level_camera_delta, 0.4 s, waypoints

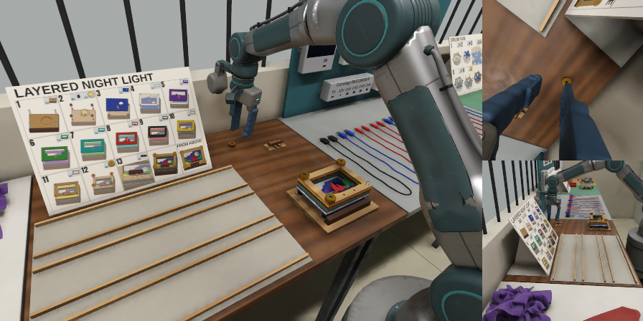R 4 417 759, -8 99 8, -74 -11 66, 37. Base. Camera 503, 3 59 81, 100 -5 0

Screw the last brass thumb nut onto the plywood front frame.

R478528526501478502500 B499500500
